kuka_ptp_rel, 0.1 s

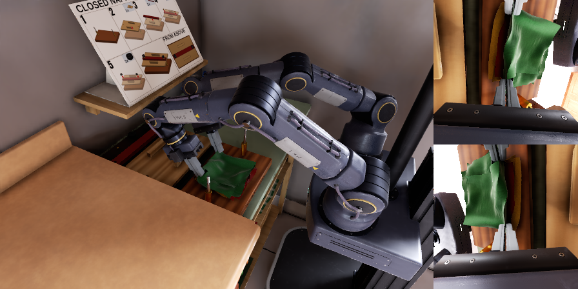R joints -41 77 -43 42 43 102 -69, 491 106 71, -49 17 -85, 86 -2 -50, 2. L joints 4 50 3 64 -16 96 -83, 495 238 72, -50 -8 -86, -87 2 50, 2. Torso joints 438. Base. Camera 161 797 680, 35 -71 -61, -89 -45 1

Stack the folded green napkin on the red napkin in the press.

R: PTP_REL {A1 -0.20, A2 0.00, A3 -0.14, A4 0.06, A5 -0.18, A6 -0.25, A7 0.08}
R: GRIP(0.1)
L: PTP_REL {A1 0.01, A2 0.12, A3 0.00, A4 -0.36, A5 -0.02, A6 0.23, A7 -0.09}
L: GRIP(1.2)
